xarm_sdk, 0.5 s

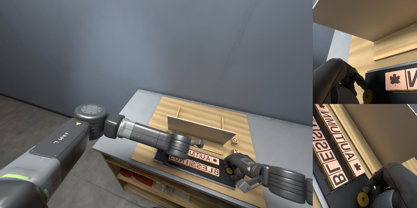R 318 -281 904, 0 0 -100, 95 30 0, 17, tips 15 25 124, 15 69 125, 6 43 70, -10 40 61, -21 40 56. L 389 14 907, -7 19 -98, -95 -30 0, 17, tips 16 -24 125, 15 -69 125, 7 -44 69, -10 -41 61, -22 -40 54. Base. Head 7 42. Camera 73 6 1488, 73 9 -67, 12 -99 0
right.set_servo_cartesian([318.2, -280.9, 904.3, -179.9, 0.2, 107.4])
right.set_gripper_position(146)
right.move_thumb(14.9, 24.7, 124.1)
right.move_index(14.9, 69.3, 125.4)
right.move_middle(6.3, 43.1, 70.0)
right.move_ring(-9.7, 40.3, 60.7)
right.move_little(-21.4, 39.6, 55.6)
left.set_servo_cartesian([388.9, 13.9, 906.6, 179.7, 11.8, -72.6])
left.set_gripper_position(150)
left.move_thumb(15.6, -24.3, 124.6)
left.move_index(15.4, -68.9, 125.2)
left.move_middle(6.7, -43.6, 69.0)
left.move_ring(-10.2, -40.9, 60.6)
left.move_little(-21.8, -40.4, 54.5)
base.move(0.0, 0.0, 0.0)
head.move(6.9, 42.3)

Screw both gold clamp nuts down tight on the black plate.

right.set_servo_cartesian([319.9, -281.1, 904.9, -180.1, -0.2, 122.3])
right.set_gripper_position(87)
right.move_thumb(15.0, 27.5, 124.1)
right.move_index(15.1, 64.2, 125.5)
right.move_middle(6.3, 43.8, 74.1)
right.move_ring(-9.6, 40.1, 65.8)
right.move_little(-21.5, 38.6, 60.0)
left.set_servo_cartesian([389.6, 14.8, 906.7, 179.7, 12.1, -57.5])
left.set_gripper_position(76)
left.move_thumb(15.5, -31.2, 123.7)
left.move_index(15.4, -65.9, 125.2)
left.move_middle(5.7, -43.6, 74.0)
left.move_ring(-10.2, -39.9, 65.6)
left.move_little(-20.8, -39.4, 59.5)
